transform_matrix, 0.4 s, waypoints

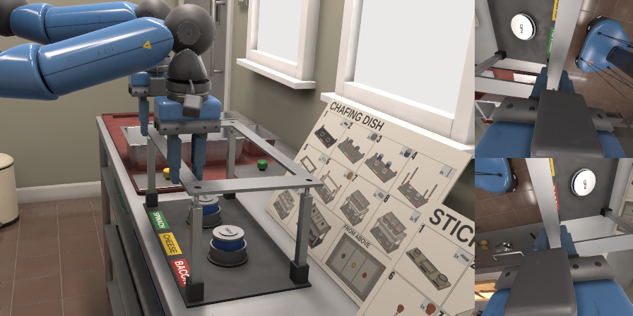R 585 -367 207, -1 1 -100, 100 -1 -1, 27. L 588 -97 206, -2 0 -100, -100 1 2, 27. Base. Camera 389 -1091 490, 35 88 -32, 94 -35 4
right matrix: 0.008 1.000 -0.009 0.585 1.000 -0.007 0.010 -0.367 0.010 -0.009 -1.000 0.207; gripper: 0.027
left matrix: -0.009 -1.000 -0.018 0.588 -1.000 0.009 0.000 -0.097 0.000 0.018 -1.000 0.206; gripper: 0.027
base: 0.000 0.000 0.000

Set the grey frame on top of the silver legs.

right matrix: 0.016 1.000 0.015 0.584 1.000 -0.016 0.011 -0.366 0.011 0.015 -1.000 0.204; gripper: 0.015
left matrix: -0.018 -1.000 0.007 0.588 -1.000 0.018 0.002 -0.096 -0.002 -0.007 -1.000 0.204; gripper: 0.015
